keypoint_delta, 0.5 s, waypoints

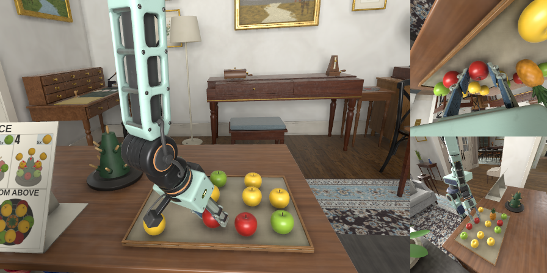R -3 377 512, 33 80 50, -83 0 55, 50. Base. Camera 417, -2 33 94, 100 5 0

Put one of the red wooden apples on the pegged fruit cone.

R496464507495500503506504492
